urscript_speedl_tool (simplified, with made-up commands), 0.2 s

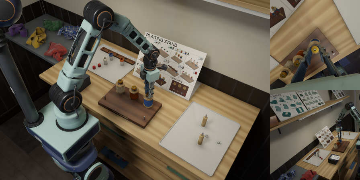R 68 974 958, 0 100 0, 49 0 -87, 27. Base. Camera 1103, -1 71 71, 100 1 0

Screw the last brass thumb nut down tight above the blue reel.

speedl(in_tool([0.003, -0.004, 0.002, 0.00, 0.01, 1.96]), a=5)
rq_move(218)
set_base([0.000, 0.000, 0.00])
